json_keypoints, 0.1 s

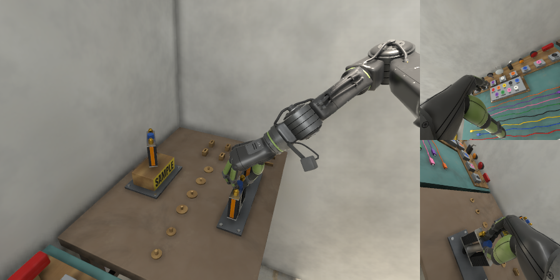R 380 -350 124, 13 -15 -98, 95 29 8, 10, tips 14 31 124, 24 54 124, 7 59 124, -10 43 56, -22 42 51. L 509 322 383, 0 0 -100, -100 0 0, 96, tips 15 12 123, 21 -106 124, 4 -106 125, -13 -107 122, -28 -104 102. Base. Camera 401 137 547, 11 -85 -52, -99 -14 3
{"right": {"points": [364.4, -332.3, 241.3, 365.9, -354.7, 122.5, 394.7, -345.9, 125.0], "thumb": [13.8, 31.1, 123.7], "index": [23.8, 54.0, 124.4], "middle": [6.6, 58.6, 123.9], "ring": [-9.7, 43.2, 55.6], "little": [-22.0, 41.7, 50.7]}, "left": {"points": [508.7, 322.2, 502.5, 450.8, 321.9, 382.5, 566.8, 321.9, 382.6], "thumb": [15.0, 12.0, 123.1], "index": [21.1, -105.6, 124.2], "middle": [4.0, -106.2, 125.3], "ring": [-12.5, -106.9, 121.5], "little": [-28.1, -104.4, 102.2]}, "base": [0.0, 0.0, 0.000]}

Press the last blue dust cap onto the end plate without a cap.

{"right": {"points": [366.3, -333.3, 239.6, 372.8, -354.3, 121.2, 391.8, -348.5, 122.9], "thumb": [18.9, 62.6, 109.9], "index": [20.6, 40.7, 118.7], "middle": [5.6, 45.7, 117.9], "ring": [-9.8, 42.8, 55.8], "little": [-21.6, 41.5, 50.9]}, "left": {"points": [510.9, 320.7, 502.2, 452.8, 320.4, 382.2, 568.8, 320.4, 382.2]}}
